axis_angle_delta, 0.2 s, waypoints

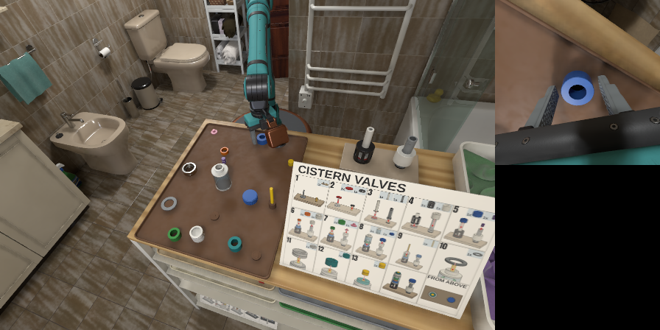R 536 -97 24, 0 0 -100, -25 97 0, 60. Base. Camera 1304 -191 737, -67 2 -74, 15 98 -11

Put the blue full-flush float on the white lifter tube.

position: 0.0 0.0 0.0; gripper: 3.2
base: 0.0 0.0 0.0
